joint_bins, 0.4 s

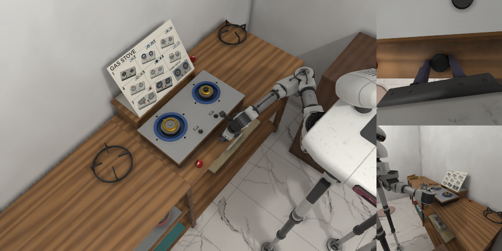R joints 54 84 -105 138 53 -78 -107, 625 105 821, 37 10 -92, 26 -97 0, 45. Torso joints 636. Base. Camera 89 754 2263, 42 -33 -85, -69 -72 -6

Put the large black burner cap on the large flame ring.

124 133 141 130 141 123 128 82 128 128 128 128
